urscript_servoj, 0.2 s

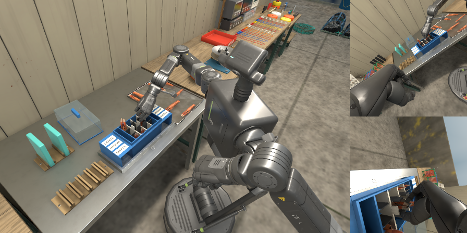R joints 83 82 -81 140 70 -49 -13, 369 -229 1007, 44 -16 -89, 36 93 1, 16, tips 14 20 125, 16 59 125, 6 44 67, -10 42 59, -21 41 54. L joints -3 96 55 120 129 -91 -3, 260 302 1237, 0 0 -100, -65 76 0, 9, tips 15 -30 124, 16 -65 126, 6 -43 74, -10 -40 66, -21 -40 59. Torso joints 310. Base. Camera 460 552 1753, -24 -69 -68, -96 26 7
servoj([1.4418, 1.4398, -1.4201, 2.4456, 1.2238, -0.8466, -0.2334]) # right
rq_move(213) # right
set_thumb([0.014, 0.020, 0.125]) # right
set_index([0.016, 0.059, 0.125]) # right
set_middle([0.006, 0.044, 0.067]) # right
set_ring([-0.010, 0.042, 0.059]) # right
set_little([-0.021, 0.041, 0.054]) # right
servoj([-0.0493, 1.6703, 0.9576, 2.0992, 2.2488, -1.5855, -0.0464]) # left
rq_move(230) # left
set_thumb([0.015, -0.030, 0.124]) # left
set_index([0.016, -0.065, 0.126]) # left
set_middle([0.006, -0.043, 0.074]) # left
set_ring([-0.010, -0.040, 0.066]) # left
set_little([-0.021, -0.040, 0.059]) # left
set_torso([0.310])
set_base([0.000, 0.000, 0.0000])

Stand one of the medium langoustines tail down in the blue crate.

servoj([1.4490, 1.4330, -1.4132, 2.4477, 1.2279, -0.8635, -0.2230]) # right
rq_move(211) # right
set_index([0.015, 0.059, 0.125]) # right
set_ring([-0.010, 0.042, 0.060]) # right
set_little([-0.020, 0.041, 0.054]) # right
set_ring([-0.010, -0.041, 0.066]) # left
set_little([-0.021, -0.039, 0.058]) # left
set_base([0.000, 0.000, 0.0002])
